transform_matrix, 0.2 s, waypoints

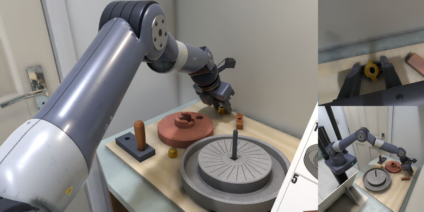R 746 311 29, 53 7 -85, 12 -99 -1, 35. Base. Camera 101 -286 486, 50 74 -45, 81 -59 -7
matrix: 0.842 0.116 0.527 0.746 0.092 -0.993 0.072 0.311 0.532 -0.012 -0.847 0.029; gripper: 0.035
base: 0.000 0.000 0.000

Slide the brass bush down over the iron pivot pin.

matrix: 0.842 0.116 0.527 0.744 0.092 -0.993 0.072 0.308 0.532 -0.012 -0.847 0.043; gripper: 0.000
